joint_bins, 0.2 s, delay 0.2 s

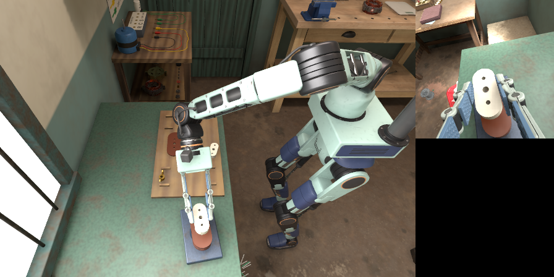R joints -43 63 -44 90 -84 -86 -138, 526 345 145, -13 77 -62, 99 16 -2, 39. Torso joints 412. Base. Camera 533 640 814, -4 -65 -76, -100 2 3

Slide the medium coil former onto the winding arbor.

128 129 128 128 128 128 128 50 128 128 128 128
